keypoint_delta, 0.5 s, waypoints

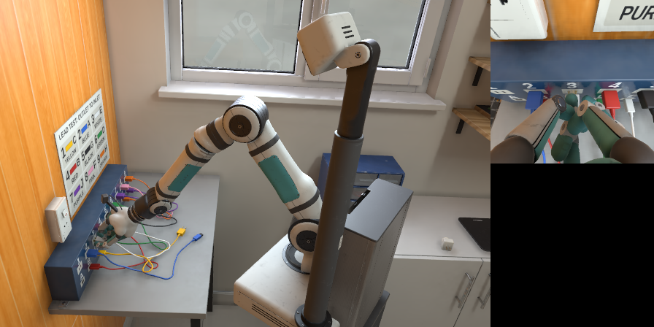R -429 839 997, -80 60 -1, 49 65 58, 22, tips 0 23 109, -23 9 81, 14 20 147, 5 -8 128, -23 -7 146. Base. Camera 944, 3 48 88, 100 -5 0

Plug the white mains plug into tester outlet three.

R519499499513525499528525507t500505491i503498513m500500500r504497494l500500500
